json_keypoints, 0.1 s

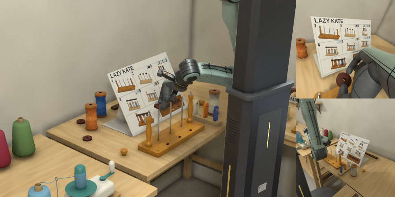R 246 178 181, 22 30 -93, 80 -60 0, 18, tips 22 30 129, 23 82 131, 8 53 81, -14 50 71. Base. Camera -1205 1341 1013, 73 -56 -39, -60 -80 1
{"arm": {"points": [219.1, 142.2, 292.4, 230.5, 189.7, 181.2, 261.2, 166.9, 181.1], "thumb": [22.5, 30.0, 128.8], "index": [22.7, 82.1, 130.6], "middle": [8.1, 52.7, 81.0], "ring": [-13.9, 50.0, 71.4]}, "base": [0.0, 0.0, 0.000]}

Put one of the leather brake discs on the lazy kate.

{"arm": {"points": [219.0, 143.6, 287.4, 236.1, 186.8, 176.1, 255.2, 172.6, 176.1], "thumb": [22.4, 33.0, 127.8], "index": [22.8, 79.0, 129.6], "middle": [8.2, 52.7, 81.1], "ring": [-14.0, 50.3, 70.9]}}
